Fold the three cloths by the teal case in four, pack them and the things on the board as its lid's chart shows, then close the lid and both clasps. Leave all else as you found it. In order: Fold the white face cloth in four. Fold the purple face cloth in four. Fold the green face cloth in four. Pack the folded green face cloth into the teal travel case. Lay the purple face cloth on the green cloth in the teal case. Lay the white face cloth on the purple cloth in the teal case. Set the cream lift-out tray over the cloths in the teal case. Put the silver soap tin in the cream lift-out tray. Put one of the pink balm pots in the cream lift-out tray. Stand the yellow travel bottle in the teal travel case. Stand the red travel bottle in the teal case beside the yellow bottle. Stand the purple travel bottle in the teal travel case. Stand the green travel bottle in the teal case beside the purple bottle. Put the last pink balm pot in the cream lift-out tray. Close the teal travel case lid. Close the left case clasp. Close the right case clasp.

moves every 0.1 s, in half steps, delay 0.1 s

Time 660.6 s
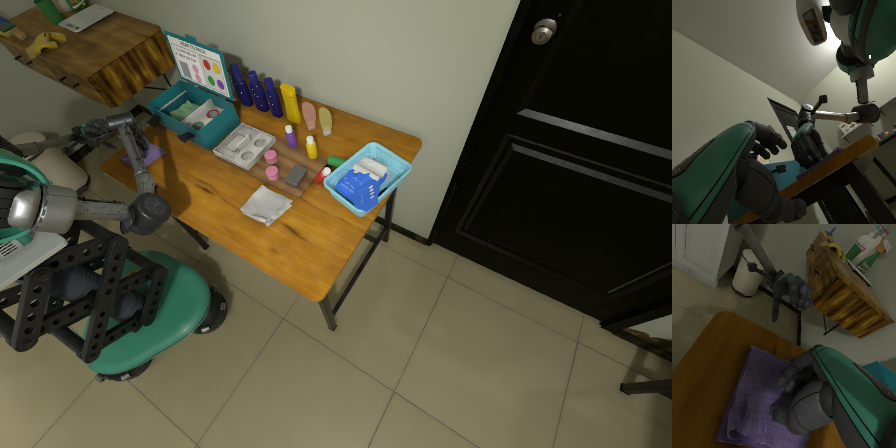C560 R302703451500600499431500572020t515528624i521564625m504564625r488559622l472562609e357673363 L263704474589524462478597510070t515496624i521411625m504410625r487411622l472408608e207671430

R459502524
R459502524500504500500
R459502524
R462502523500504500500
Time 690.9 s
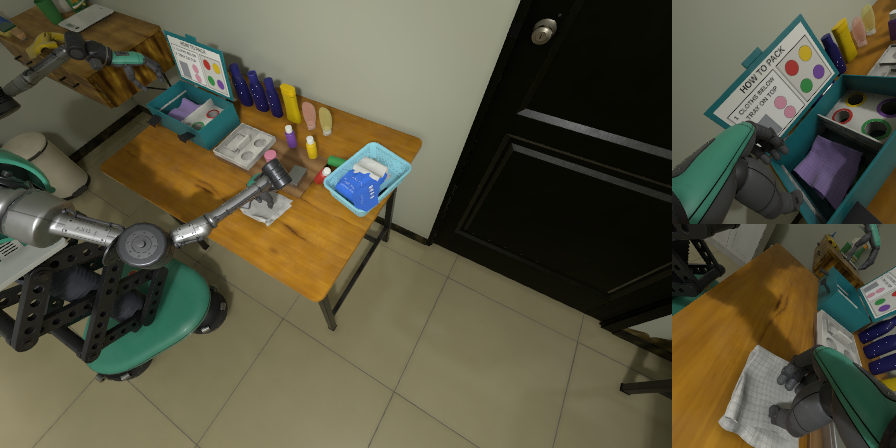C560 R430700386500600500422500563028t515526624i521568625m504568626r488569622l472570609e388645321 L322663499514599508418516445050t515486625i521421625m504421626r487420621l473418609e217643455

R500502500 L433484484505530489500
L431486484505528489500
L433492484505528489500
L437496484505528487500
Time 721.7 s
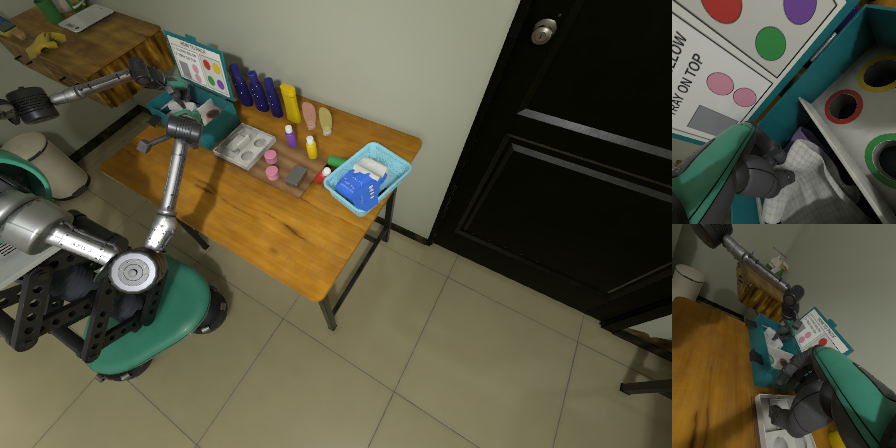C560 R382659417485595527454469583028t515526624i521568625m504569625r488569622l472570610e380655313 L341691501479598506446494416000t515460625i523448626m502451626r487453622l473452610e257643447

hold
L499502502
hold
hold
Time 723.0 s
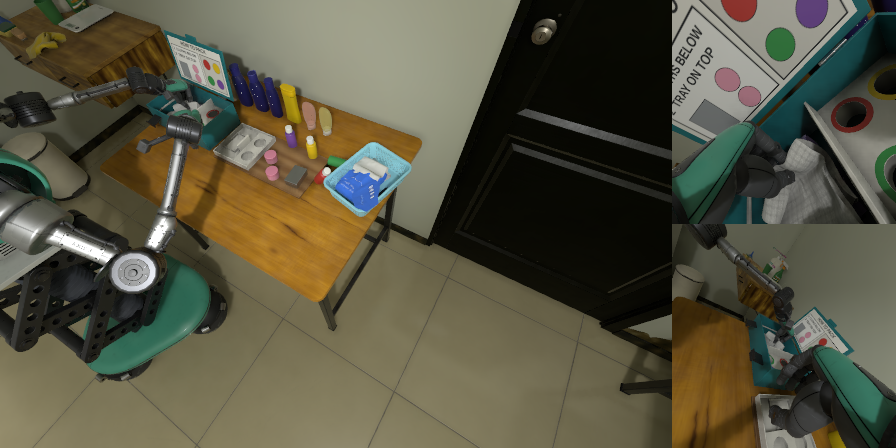C560 R382659417485595527454469583028t515526624i521568625m504569625r488569622l472570610e380655313 L342693504495599515446510417000t515460625i523448626m502451626r487453622l473452610e250647448

hold
hold
hold
L499500502501500498500t504468484i496521491m503509495r500498500l499498500
L499500502502500494500t502485492i498505497m502500497r500492500l499494500
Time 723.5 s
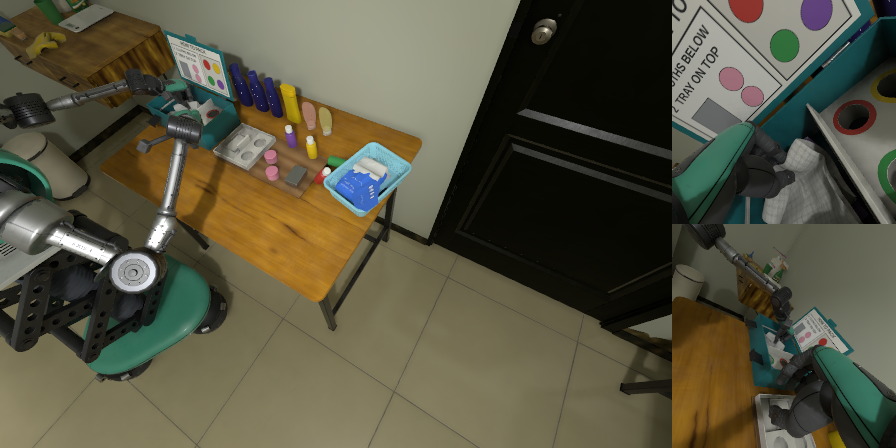C560 R382659417485595527454469583028t515526624i521568625m504569625r488569622l472570610e380655313 L343693504498599516446513417000t515460625i523448626m502451626r487453622l473452610e249648448

L497500501503500493500t501505499i499492500m501489500r499481502l498485500
L497498501501502492500t500513500i499488500m501485500r500486500l499482501
L499498502501502492500t500516501i499483500m502486499r501493499l500488500
L498500504503500493500t500511501i499491499m501491500r501495499l501493499
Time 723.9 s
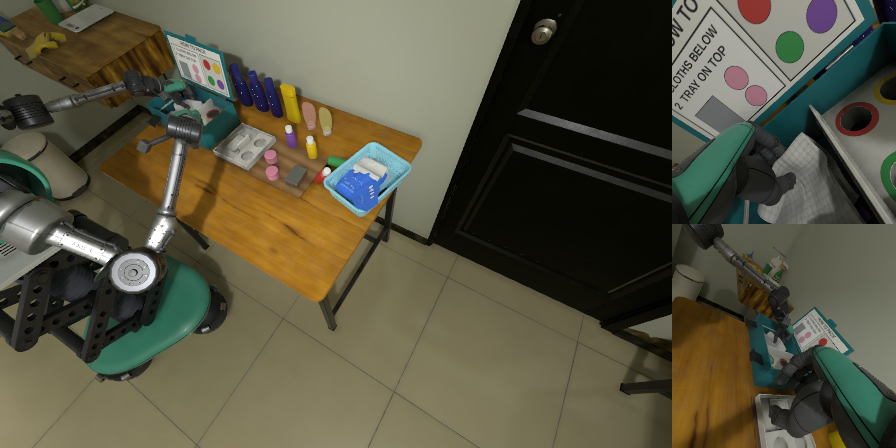C560 R382659417485595527454469583028t515526624i521568625m504569625r488569622l472570610e380655313 L343693505503598518446517417013t515467624i522439626m503439626r487437622l471435610e246650448

L499502502503500493500t500504500i499497499m500497500l501497499
L497500501502502494500t500499500i500502499
Lt500499500
L500498500501500498500
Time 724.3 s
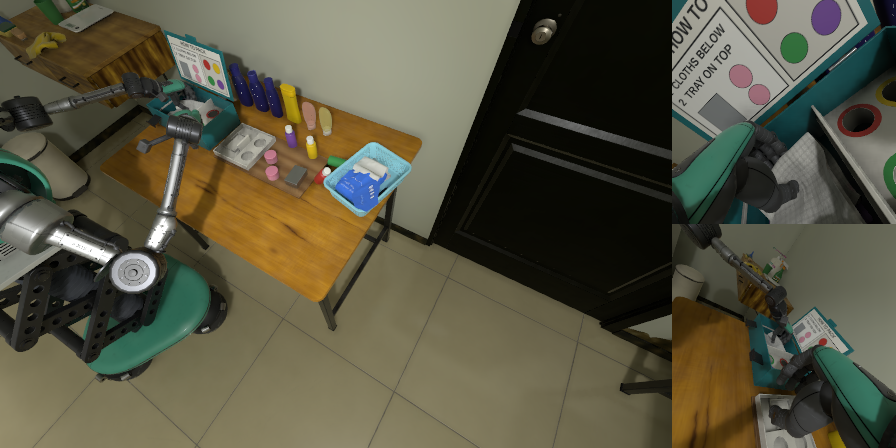C560 R382659417485595527454469583028t515526624i521568625m504569625r488569622l472570610e380655313 L343693505508598520446521418025t515473624i521433625m504434625r488433622l472431609e244651448

hold
L500500500
hold
L499498502
L500492504500500496500
L502484505501500494500
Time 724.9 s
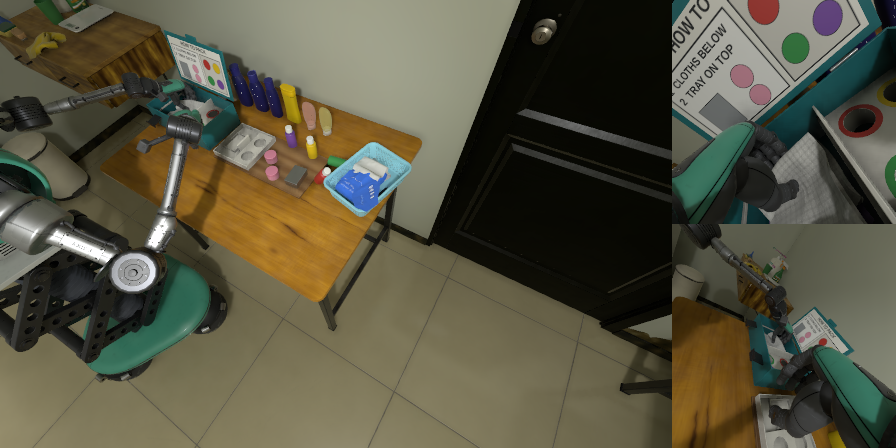C560 R382659417485595527454469583028t515526624i521568625m504569625r488569622l472570610e380655313 L343693506509598520447522418024t515473624i521433625m504434625r488433622l472431609e244651448

L499476506503502493500
L498470506503502493500
L497468503500500496500
L498466499496500500500
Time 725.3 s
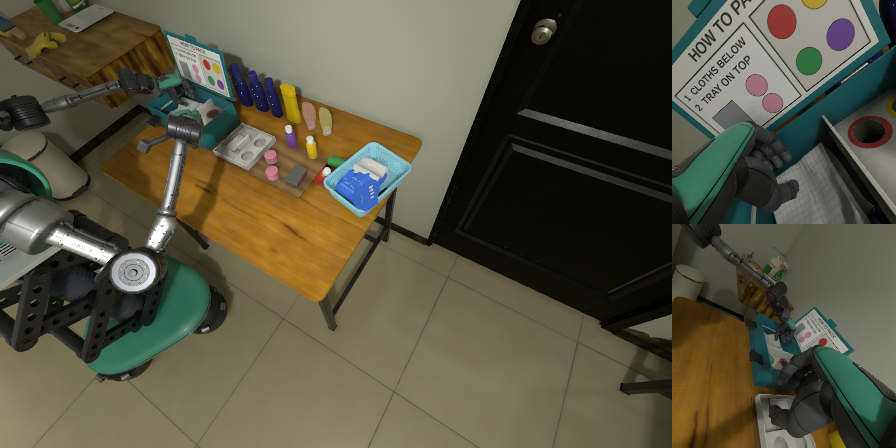C560 R382659417485595527454469583028t515526624i521568625m504569625r488569622l472570610e380655313 L343687507514597521447525419024t515473624i521433625m504434625r488433622l472431609e242651449

L496464498
L495466496497500503500
L494476493497500503500
L496482494
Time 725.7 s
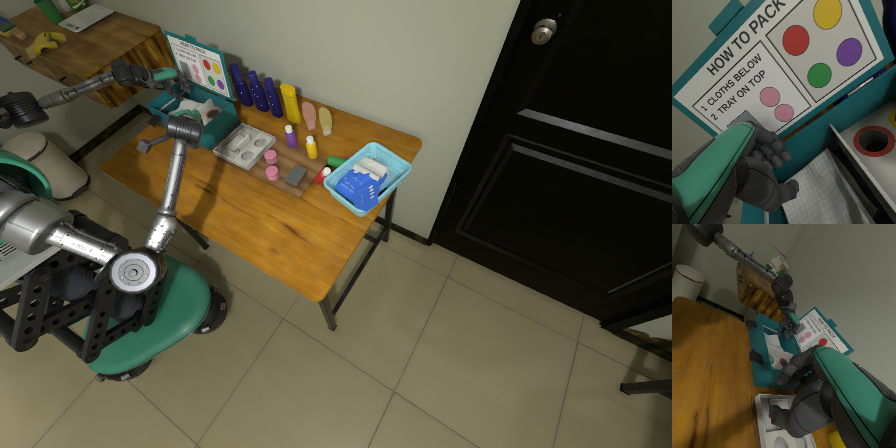C560 R382659417485595527454469583028t515526624i521568625m504569625r488569622l472570610e380655313 L342681506512598518447522418024t515473624i521433625m504434625r488433622l472431609e241649450

L497490497
hold
hold
L497506497497500503500
L495512491494498504500
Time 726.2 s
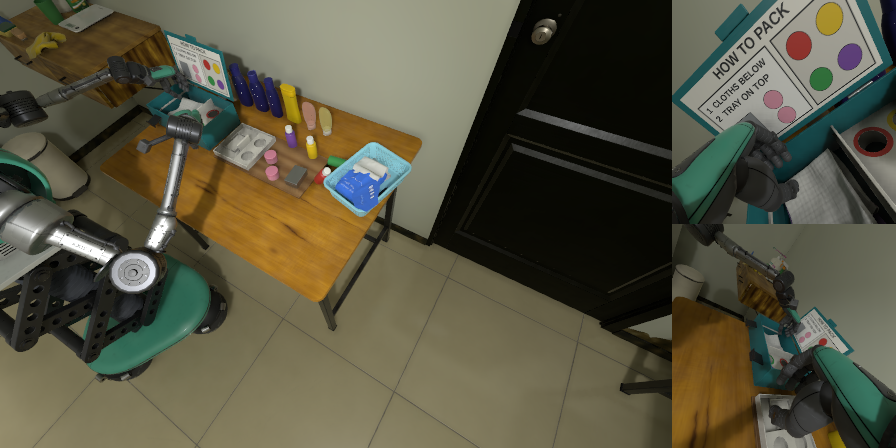C560 R382659417485595527454469583028t515526624i521568625m504569625r488569622l472570610e380655313 L341680506512598518447521418024t515473624i521433625m504434625r488433622l472431609e241648451

L493520486489498506500e501496503
L492526483488498508500
L490528487487498510500
L493530486486498507500
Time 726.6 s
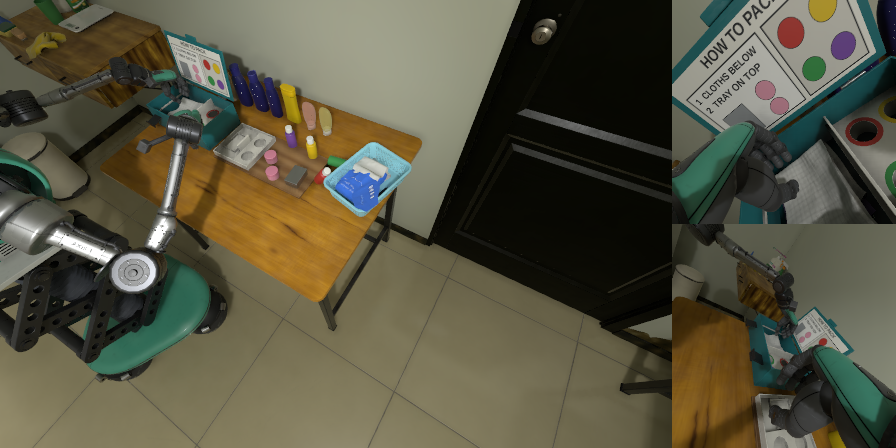C560 R382660417485595527454469583028t515526624i521568625m504569625r488569622l472570610e380655313 L340684503507599511447514416024t515473624i521433625m504434625r488433622l472431609e241648451

L494532489488498508500
L494534493491498507500
L496534494491498505500
L498534495492498503500
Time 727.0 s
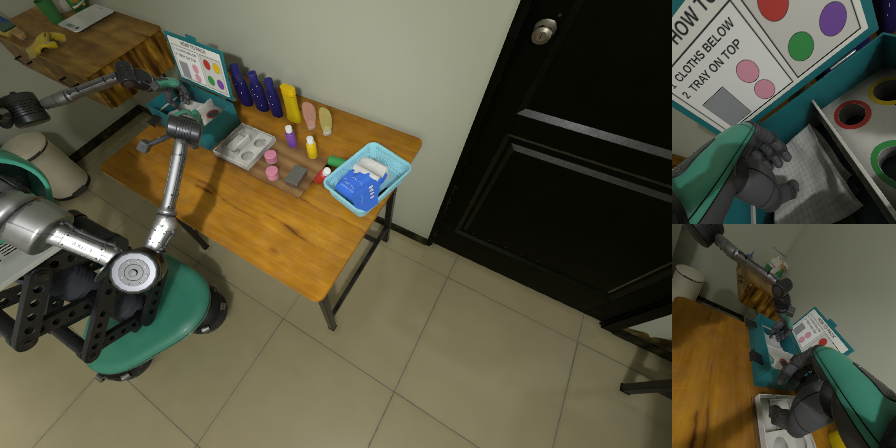C560 R382659417485595527454469583028t515526624i521568625m504569625r488569622l472570610e380655313 L338691500502600503448503415024t515473624i521433625m504434625r488433622l472431609e243649450

L497528497494498504500
L496522498
L498512499497500501500
hold
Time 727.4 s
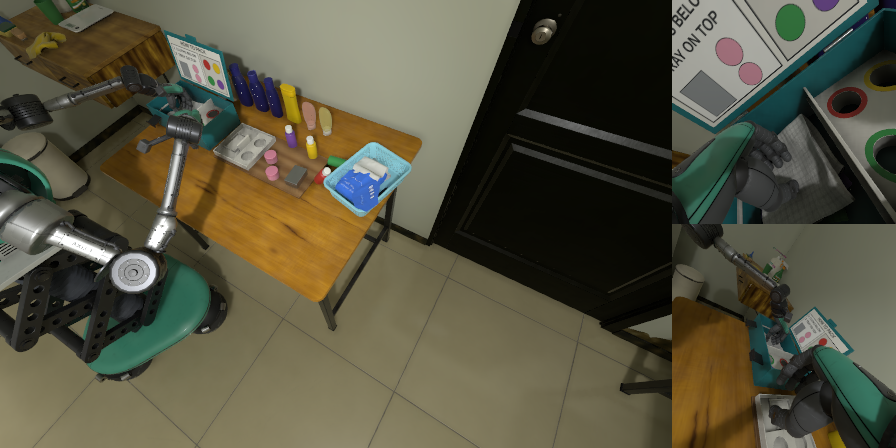C560 R382659417485595527454469583028t515526624i521568625m504569625r488569622l472570610e380655313 L338697500499600499449498414024t515473624i521433625m504434625r488433622l472431609e245650448

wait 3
L500500500
L500502500
hold
L498502499
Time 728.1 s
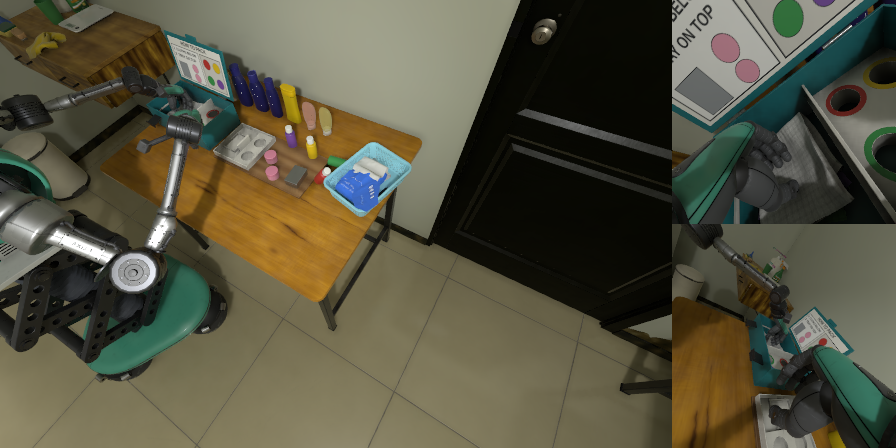C560 R382659417485595527454469583028t515526624i521568625m504569625r488569622l472570610e380655313 L338698500499600498449498414024t515473624i521433625m504434625r488433622l472431609e245650448

L498502499
L500502500
L500502500
L500502500
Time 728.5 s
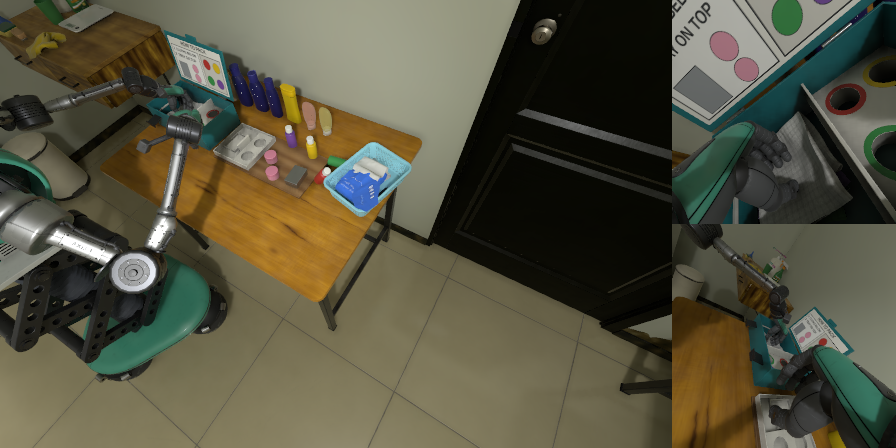C560 R382659417485595527454469583028t515526624i521568625m504569625r488569622l472570610e380655313 L338698500499600498449498414024t515473624i521433625m504434625r488433622l472431609e245650448

hold
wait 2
L502502501
L503502503500502500500
L504500506
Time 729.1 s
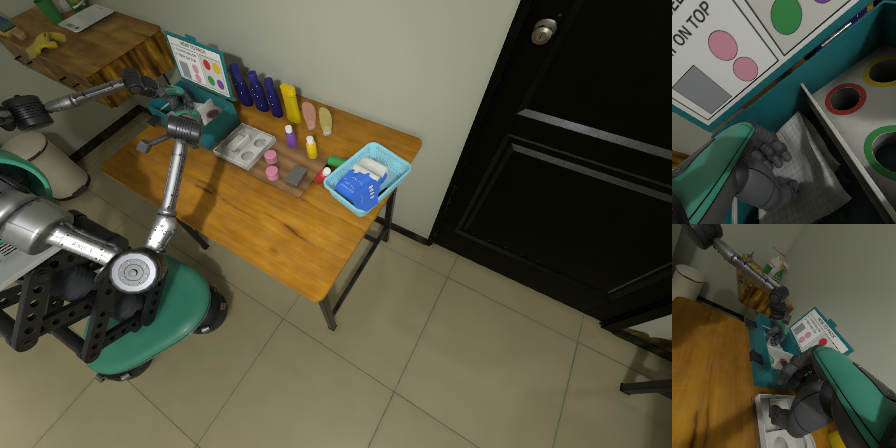C560 R382659417485595527454469583028t515526624i521568625m504569625r488569622l472570610e380655313 L338698500499600498449498414024t515473624i521434625m504434625r488433622l472431609e245650448

L505500509500504500500i500500501
L505502509502504501500i500500501
L506502507502504501500m501499500
L504502506500504500500
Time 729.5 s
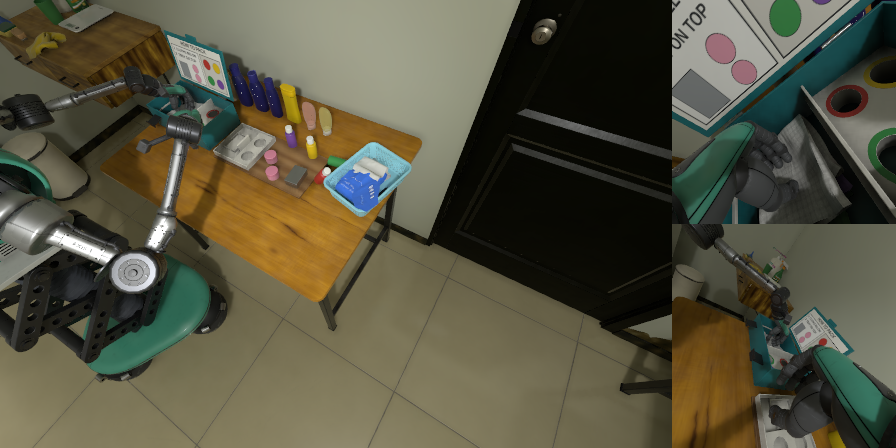C560 R382659417485595527454469583028t515526624i521568625m504569625r488569622l472570610e380655313 L339698501499600498446498416023t515473624i521435626m504434625r488433622l472431609e247650448

L506502507500504500500
Li500498500m500499500
Li500497500
L499500502
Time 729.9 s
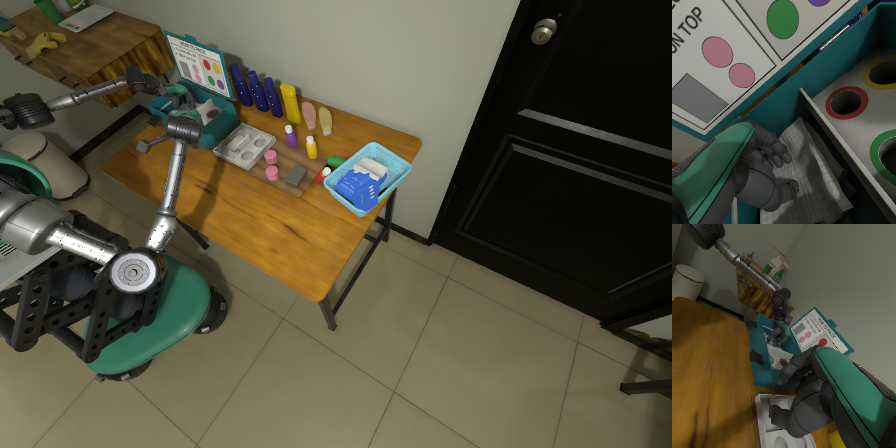C560 R382659417485595527454469583028t515526624i521568625m504569625r488569622l472570610e380655313 L340698502498600499444498417023t515473624i521435625m505434625r488433622l472431609e248649448

Li500497501m499499501
Li500497501
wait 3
R507500499500504500500t500496500i500504500m500504500r500504500l500505500 L500486500t500502500i501495500m500497500r500498500l500498500
R512500497499508502500t500490500i500510500m500509500r500510500l500510500 L499468497501500498500
R519500495497512501500t500485500i500515500m500514500r500515500l500513500 L500446496502502496500
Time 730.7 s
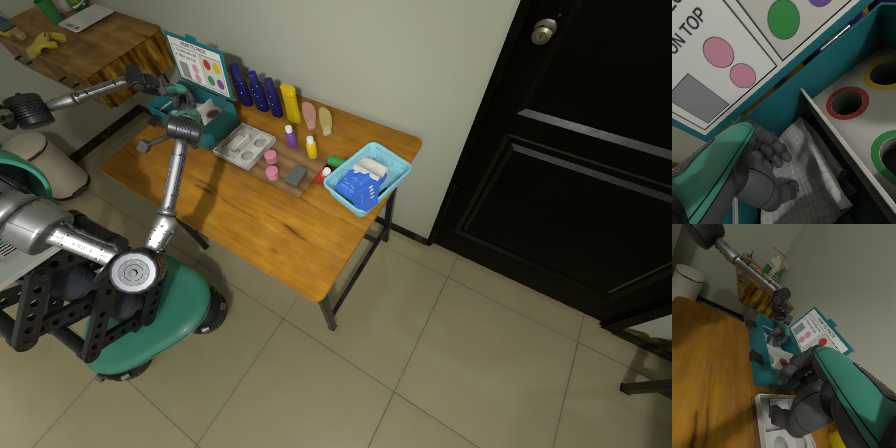C560 R383660417486595527455469584029t515525624i521569625m504569625r488569622l472571610e380655313 L340698502498600499445498417025t515473624i521433626m504433626r488433622l472431609e248649448

R524500495497516501500t500483500i499517500m500517500r500517500l500515499 L499434491502504496500i500501500m500501500
R528502495497518503500t500482500i499517500m500517500r500516500l500515497 L501426487501514498500m500501500
R528502495497518503500t500485500i500514500m500514500r500514500l500512497 L506424481500524500500
R528502496497518501500i500508500l500507497 L514424473500530500500
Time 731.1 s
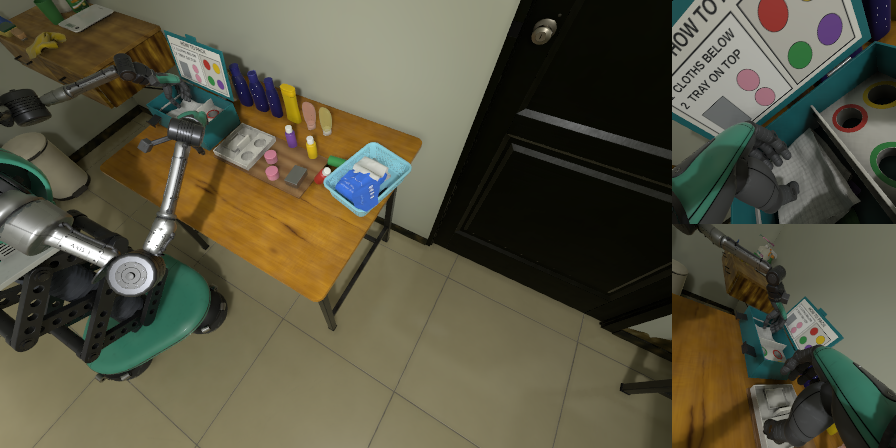C560 R388660416487595527466470589073t515503624i521591625m504591625r488591622l472592608e379655311 L340683500501600500439500421028t515475624i521431626m504431626r488431622l472429609e245645451

R526502496497520501500l500504499 L517428466500532500500
R524504495497520503500 L518442462500532500500e502476510
R524504495498518504500l500500501 L520454463500532500500
R524504495499518502500l501500500 L519470465499532502500
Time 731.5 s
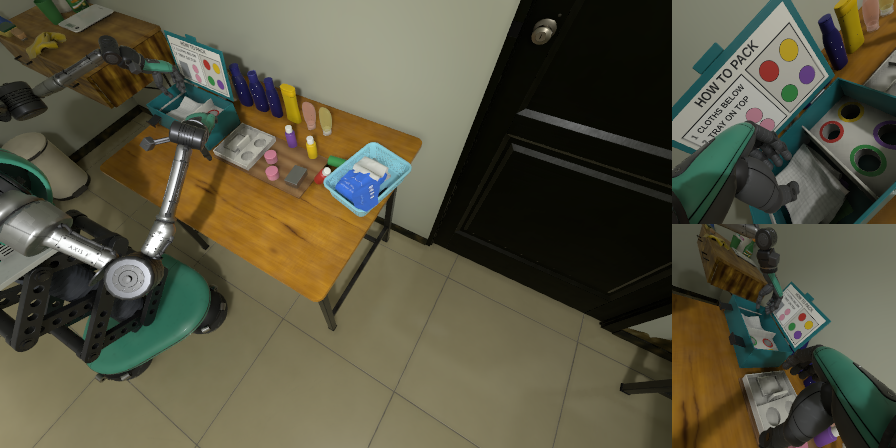C560 R393661415489596526477472593085t515496624i521597625m504597625r488597622l472598606e378655310 L343671494501600500425501434028t515475624i521431626m504431626r488431622l472429609e244642453

R523504497497518501500l501500500 L519480465497532501500
R522504499497518501500l500501499 L519486465498532499500
R522504499497518501500 L519488465500532500500
R519504497497518503500 L520488463500532500500
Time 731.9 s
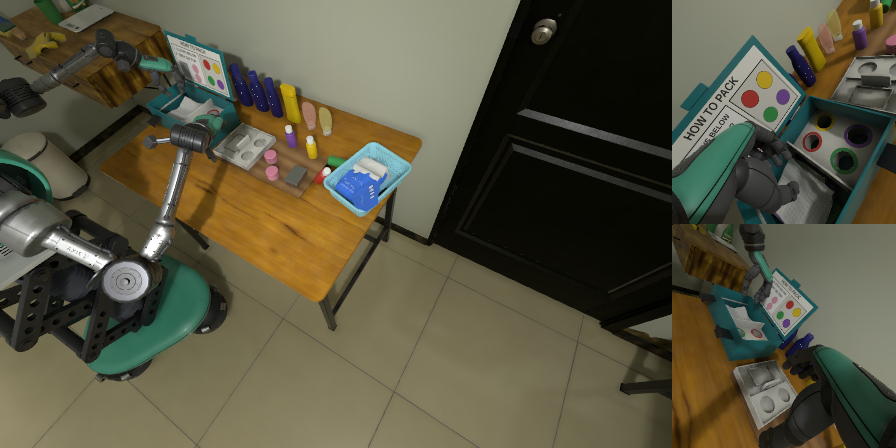C560 R398662414491596526490473596085t515496624i521597625m504597625r488597622l473597606e378655308 L347666487500600500411500454028t515475624i521431626m504431626r488431622l472429609e246640453

R519504497498518504500 L522490464500530500500
R519504497498518504500 L522492464500530500500
R519506497498518504500 L522492464498532499500
R518506499498518504500 L522492464498532499500
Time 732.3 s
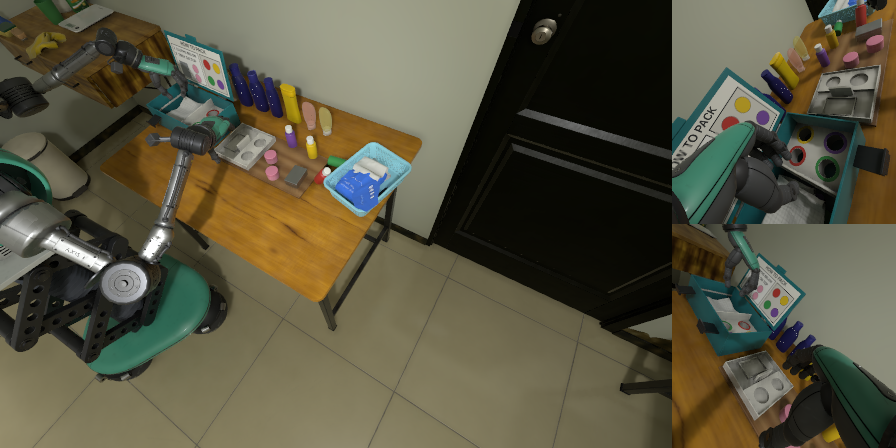C560 R402663414492596526503474597085t515496624i521597625m504597625r488597622l473594607e377655307 L351664479500600500403500475028t515475624i521431626m504431626r488431622l472429609e249639452

R518506499499520502500 L520494463500532500500
R519506497499520502500 L520498463500530500500
R517508496500518504500 L521498466500530500500
R516508498500518504500 L521500466500532500500
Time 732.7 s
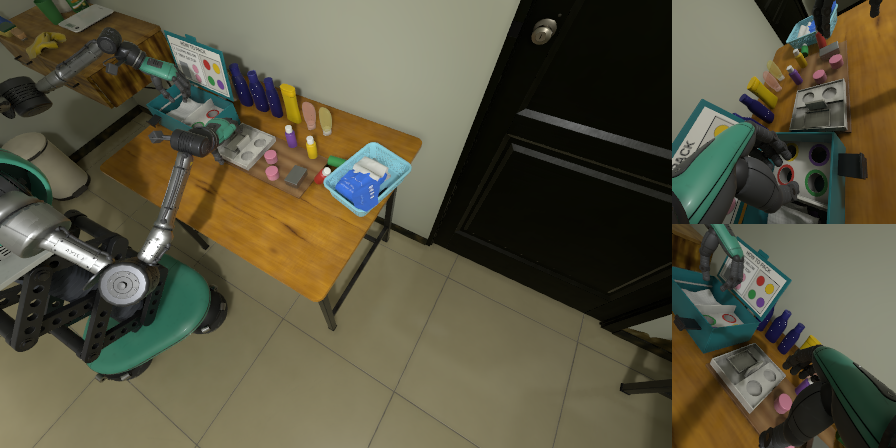C560 R406664413494596526517475595085t515496624i521597625m504597625r488597622l473594607e376656307 L355663472500600500400500497028t515475624i521431626m504431626r488431622l472429609e254638451

R515508500498518504500 L520502467500532500500
R515508500498518504500 L520508467498532499500
R513508499498518504500 L520512469498530499500
R513510499498518504500 L518518468500530500500
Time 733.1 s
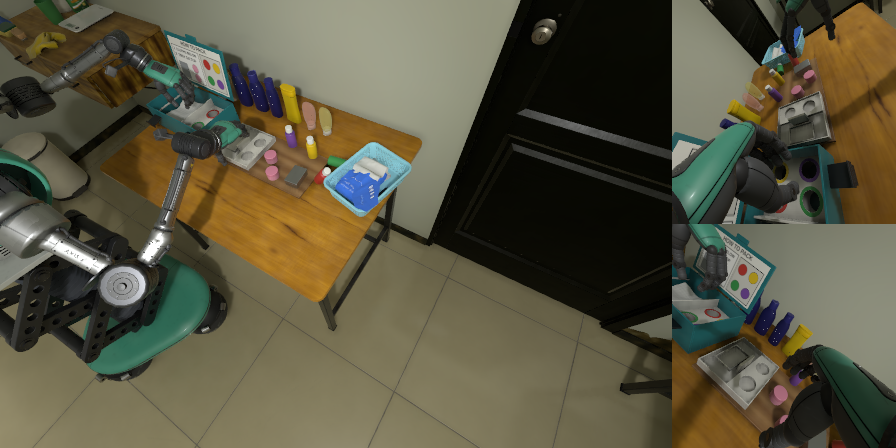C560 R410666413494596526530477592085t515496624i521597625m504597625r488597622l473594607e376656306 L360663464500600500402500520028t515475624i521431626m504431626r488431622l472429609e259637448

R513510499499518502500 L518520468500532500500
R513510499501518503500 L520524469500532500500e527486488
R512510498500518504500 L519524471500530500500e525480491
R509508499498514504500 L514520478500524500500e522482490
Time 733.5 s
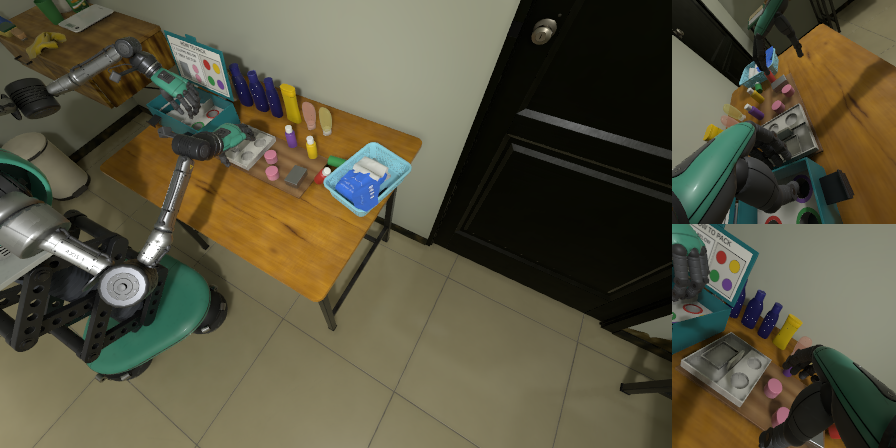C560 R413668413495596527543478588085t515496624i521597625m504597625r488597622l473594607e375657306 L364668458500600500409500542028t515475624i521431626m504431626r488431622l472429609e265636445

R506506501499510502500 L510516482500518500500e517488490
hold
R500502500500502500500 L502504496
hold
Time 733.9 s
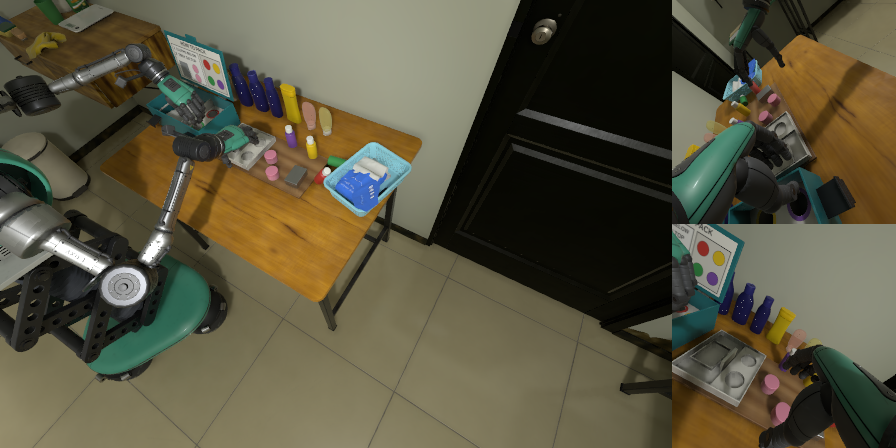C560 R414670413495596527550479584085t515496624i521597625m504597625r488597622l473594607e374658307 L366671454500600500416500554028t515475624i521431626m504431626r488431622l472429609e269633443

hold
B500499500
B504492500
L500498500500502500500 B510479500
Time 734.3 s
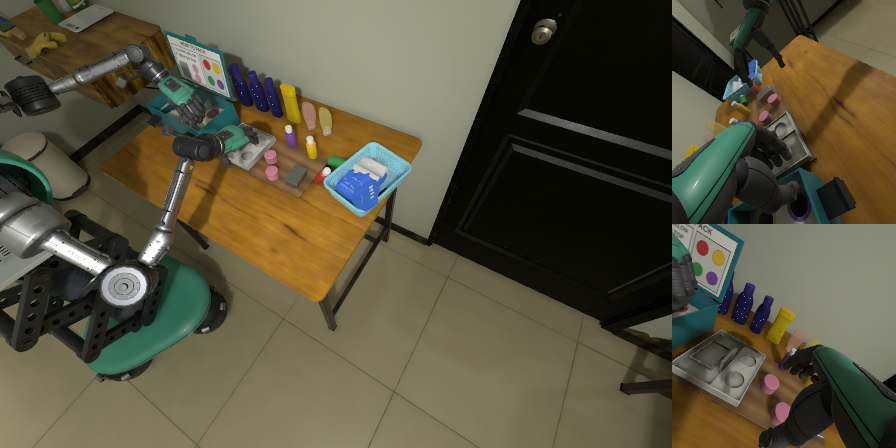C560 R414670413495596527550479584085t515496624i521597625m504597625r488597622l473594607e375658307 L366671454500600500416500554028t515475624i521431626m504431626r488431622l472429609e269633443

B516465500
B521454500
B524448500
B525447500
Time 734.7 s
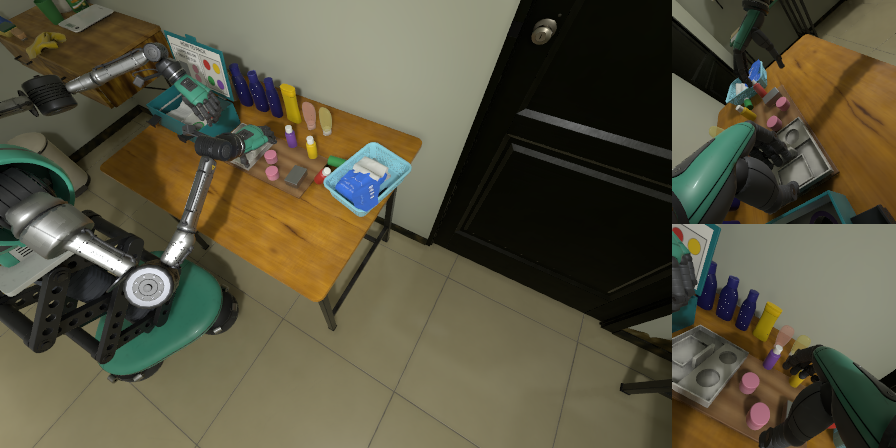C560 R431670412495596527550479584085t515496624i521597625m504597625r488597622l473594607e388658306 L383671453500600500416500555028t515475624i521431626m504431626r488431622l472429609e283633442

L497500501 B522453501
B517462501
B511476500
B505490500
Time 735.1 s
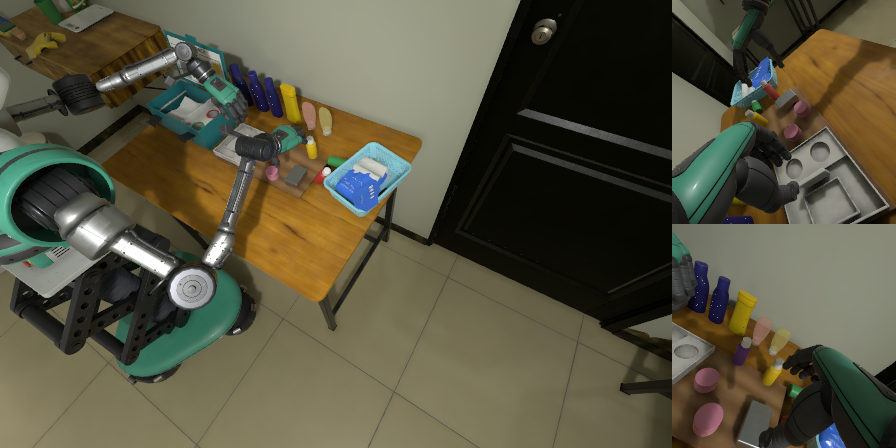C560 R453670411495596527550479584085t515496624i521597625m504597625r488597622l473594607e413658304 L405672452499600500416499554028t515475624i521431626m504431626r488431622l472429609e308633441

hold
hold
hold
hold
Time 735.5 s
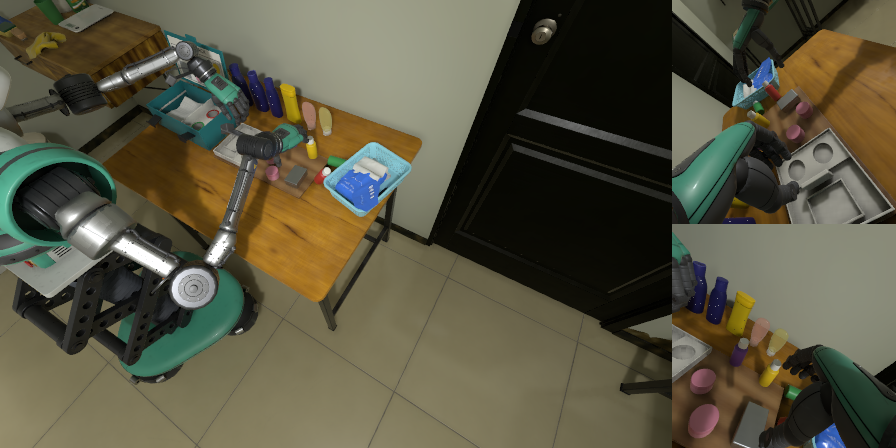C560 R452669411496596527550479584085t515496624i521597625m504597625r488597622l473594607e413658305 L404671452500600500416500554028t515475624i521431626m504431626r488431622l472429609e308633441

hold
hold
hold
hold
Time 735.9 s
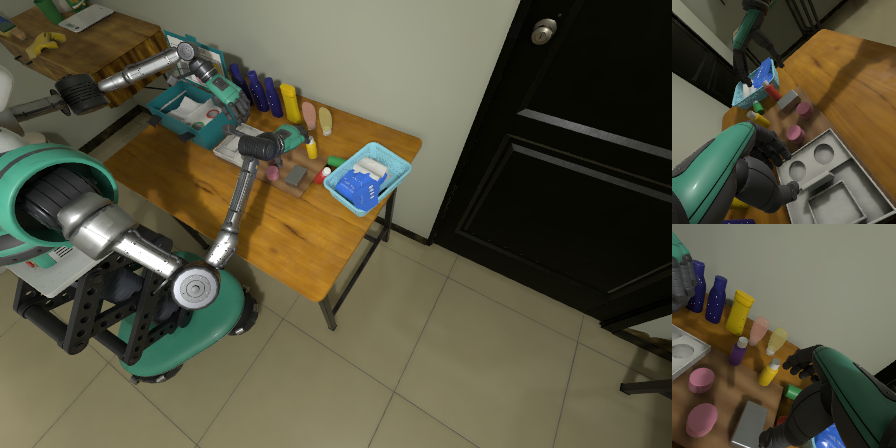C560 R453670411495596527550479584085t515496624i521597625m504597625r488597622l473594607e413658305 L405671452500600500416500554028t515475624i521431626m504431626r488431622l472429609e308633441

hold
Lt500499500i500502500m500501500r500501500l500501500
L498508499t500497499r500502500l500502500
L497520497t501493499i499505499m500503499e495504502
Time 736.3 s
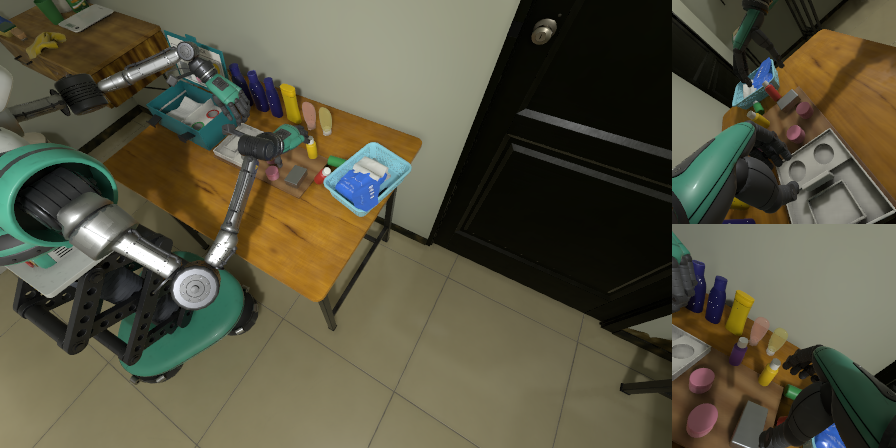C560 R453670411495596527550479584085t515496624i521597625m504597625r488597622l473594607e413658305 L405671452500600500416500554027t515474624i521432626m504432626r488431622l472430609e308633441

L497532497t500498500i500502500m500501500e491506505
L497540497t500495499i500503499m500502499e491506505
L497546497t500503501i500499500m501500500e492508503
L497546497500498500500m501500500e493506501
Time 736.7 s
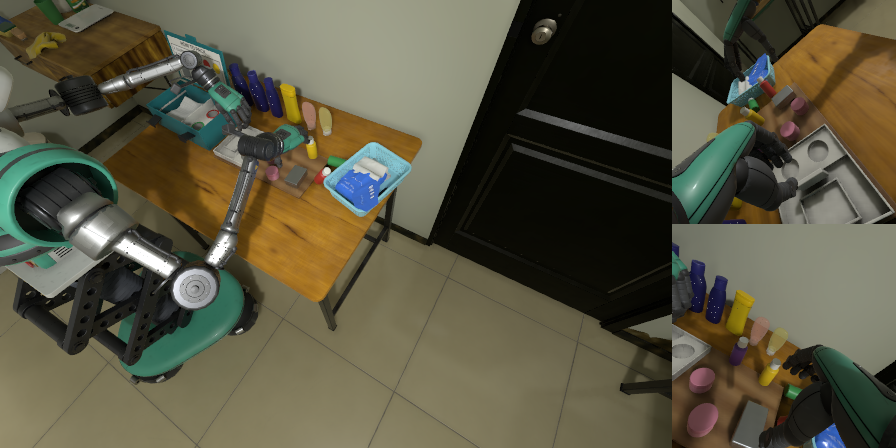C560 R453670411495596527550479584085t515496624i521597625m504597625r488597622l473594607e413658305 L404680451500600500416500554019t515469624i521436625m504434625r488433622l472431609e306634442

L497546497m500500501e496504500
L499546497e498504499
L500546500e503504497
L500544500e504506495
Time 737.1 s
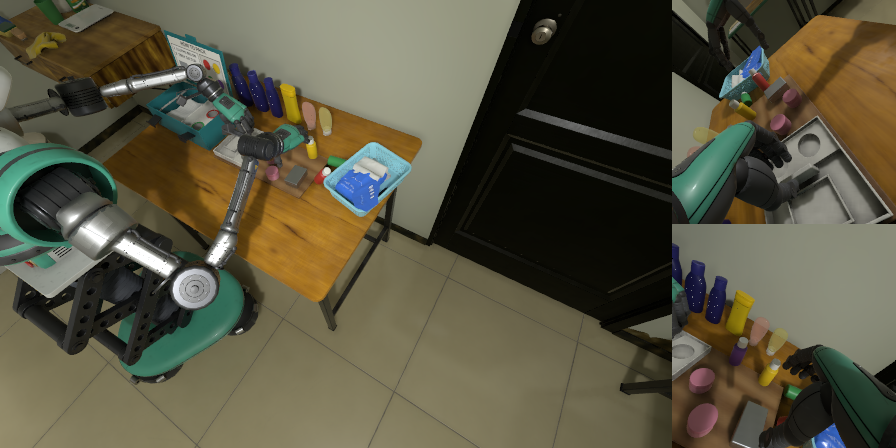C560 R453670411495596527550479584085t515496624i521597625m504597625r488597622l473594607e413658305 L404689451500600500415500553023t515473625i521434625m504434626r488433622l472431609e306635442

L500534500e504504495
L498526499e503502497
hold
L500504500
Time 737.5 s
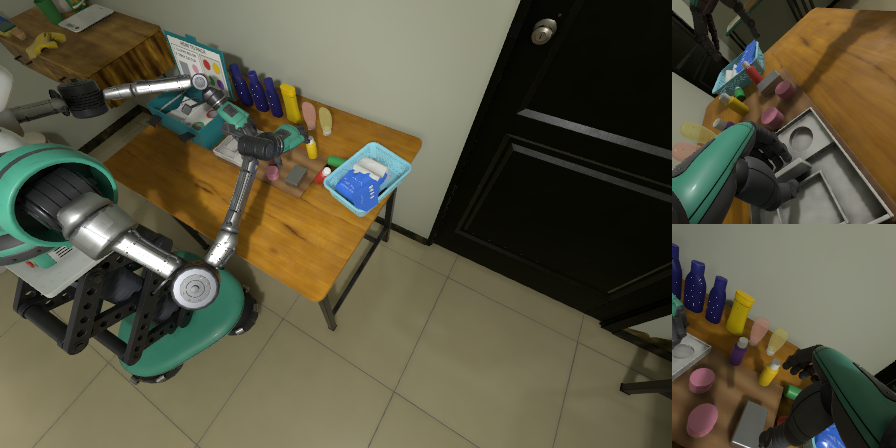C560 R453670411495596527550479584085t515496624i521597625m504597625r488597622l473594607e413658305 L404696451500600500415500553023t515473625i521434625m504434626r488433622l472431609e307636441

hold
hold
Lt500496500i500502501m500504500r500503500l500503500
Lt500494500i500504501m500506500r500505500l500505500
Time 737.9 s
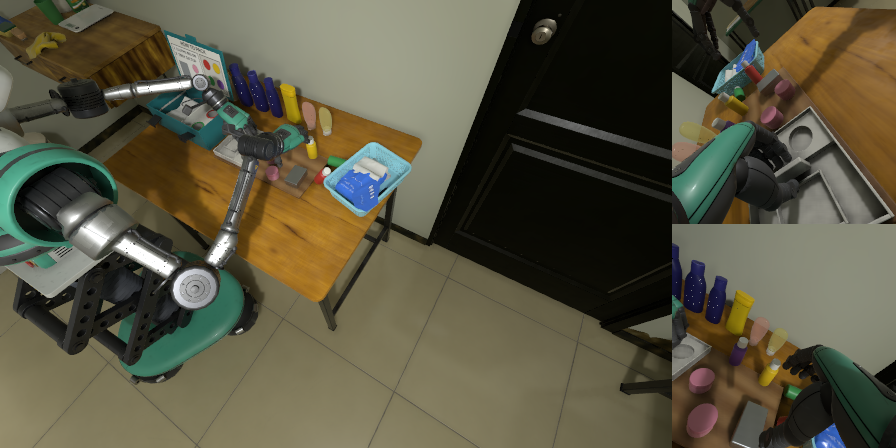C560 R453670411495596527550479584085t515496624i521597625m504597625r488597622l473594607e413658305 L404696451500600500416500554022t515472625i521434625m504435626r488434622l472432609e307636441

Li500505500m500506500r500505500l500505500
Lt500495499i500508499m500506499r500505500l501505500
Lt500495500i500507500m500506500r500505500l501505500
Li500506500m500506500r500505500l500505500
